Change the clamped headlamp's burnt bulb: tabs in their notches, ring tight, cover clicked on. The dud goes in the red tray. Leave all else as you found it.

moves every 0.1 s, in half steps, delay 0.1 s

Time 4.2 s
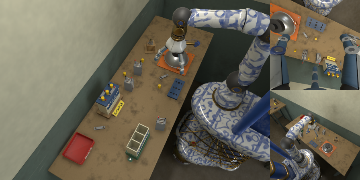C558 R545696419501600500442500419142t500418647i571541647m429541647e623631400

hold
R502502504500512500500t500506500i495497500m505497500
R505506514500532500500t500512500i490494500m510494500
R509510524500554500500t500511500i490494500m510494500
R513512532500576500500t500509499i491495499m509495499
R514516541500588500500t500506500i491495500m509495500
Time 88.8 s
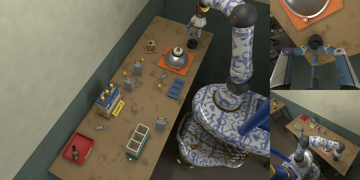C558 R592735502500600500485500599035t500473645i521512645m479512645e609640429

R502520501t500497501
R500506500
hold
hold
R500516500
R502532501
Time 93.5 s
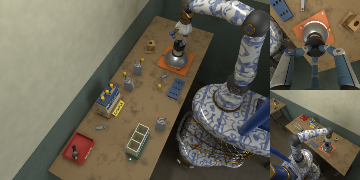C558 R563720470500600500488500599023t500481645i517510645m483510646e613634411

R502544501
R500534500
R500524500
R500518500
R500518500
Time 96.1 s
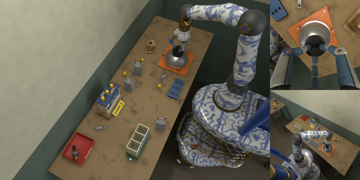C558 R563728470500600500488500599033t500475645i522512646m480512645e611634412

R501422498
R500410500i503503501m496503501
R500422500
R500444500m499501500
R500472500
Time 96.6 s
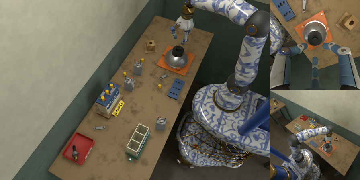C558 R563707470500600500488500599049t500468646i529517647m472516646e616633408

R500492500m499500500
hold
hold
hold
hold
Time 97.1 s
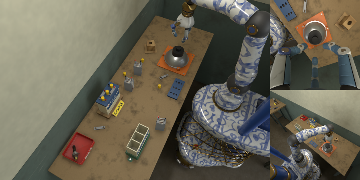C558 R563706470500600500488500599050t500468646i529517647m472516646e616633409

hold
hold
hold
hold
hold
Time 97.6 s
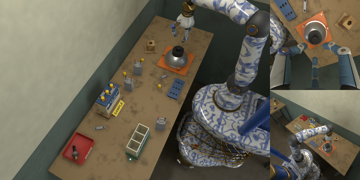C558 R563706470500600500488500599050t500468646i529517647m472516646e616633409

done
